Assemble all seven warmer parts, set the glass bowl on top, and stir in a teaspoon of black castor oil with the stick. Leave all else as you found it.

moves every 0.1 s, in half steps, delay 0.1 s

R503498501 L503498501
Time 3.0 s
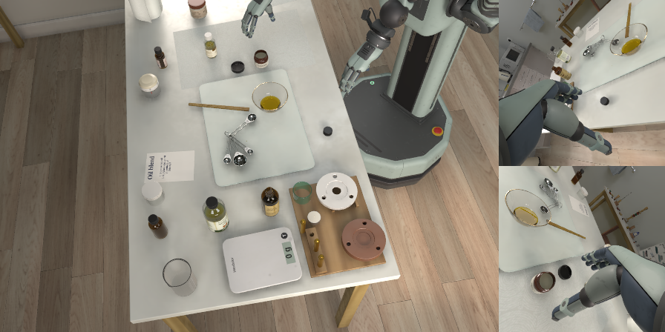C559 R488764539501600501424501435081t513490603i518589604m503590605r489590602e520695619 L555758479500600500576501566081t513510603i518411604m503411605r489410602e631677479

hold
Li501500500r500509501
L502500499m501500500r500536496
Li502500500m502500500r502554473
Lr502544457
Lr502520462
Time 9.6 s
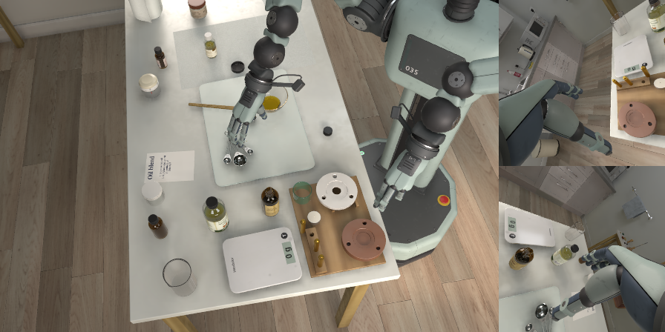C559 R483738421501600501438501422081t513490603i518589604m503590605r489590602e517651498 L560731375500600499561501579081t513511603i520411604m505411605r491466556e635651390

Re558466451
Re558472445
Re557478441
Re557486437
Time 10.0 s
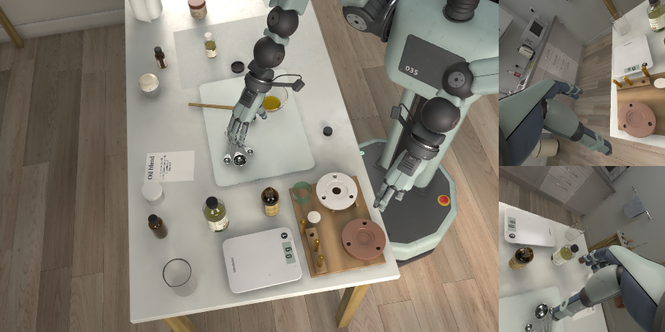C559 R483738421501600501438501422081t513490603i518589604m503590605r489590602e529645488 L560731375500600499561501579081t513511603i520411604m505411605r491466556e635651390

R503500501e556492435
Re551500433
Re548506432
Re547512428
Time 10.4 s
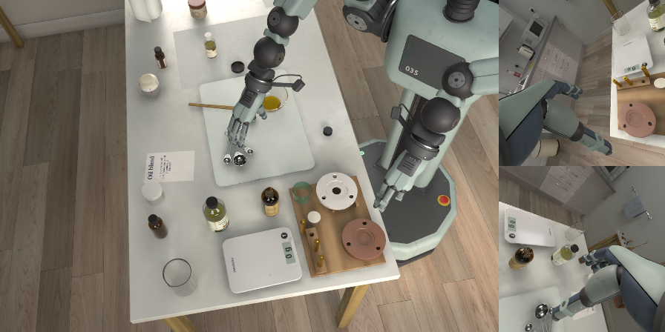C559 R483738422501600501438501422081t513490603i518589604m503590605r489590602e541644474 L560731375500600499561501579081t513511603i520411604m505411605r491466556e635651390

Re543520429
Re538526432
R500500506501502497500t500503501i500497501m500496500r500496500e525522449 L497498503500502500500
R500500515500506496500t500507501i500493501m500493500r500493500e508510477 L489494504500506500500
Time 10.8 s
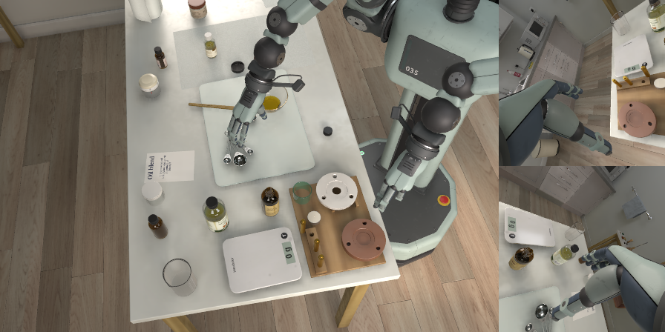C559 R483738422501600501438501422081t513490603i518589604m503589605r489590602e549648461 L560731375500600499561501579081t513511603i520411604m505411605r491466556e635651390

R498504533502512493500t500510501i500490501m500490500r500490500 L475492508501514497500
R497508553504520488500t500511500i500490500m500489500r500490500 L459488512503524497500
R497510568506526483500t500511500i500490500m500489500r500489500 L447486512503530497500
R494512573505528481500t500511500i500490500m500489500r500489500 L442484512503532497500
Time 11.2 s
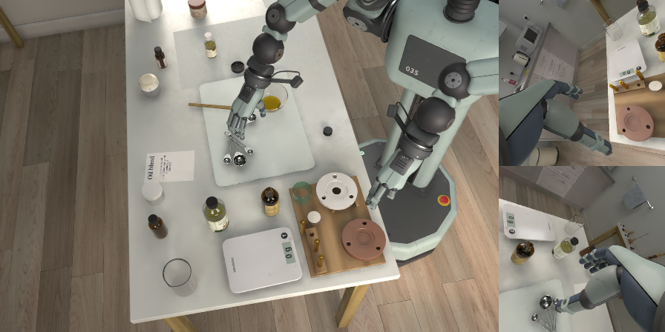C559 R483739429508600503430507429063t513501605i518577605m503577605r490578602e548647463 L554729376502600501571498571081t513511603i520411604m505411605r491466556e632652389

R493512576505530481500t500511500i500489500m500489500r500489500 L439484513503532497500
R491512576508530482500t500511500i500489500m500489500r500490500 L439482513503534497500
R494512578508530482500i500497500m500498500r500495500 L441484514503534497500
R496512577507530480500t500499500i500499500m500499500r500499500 L445484513503530497500
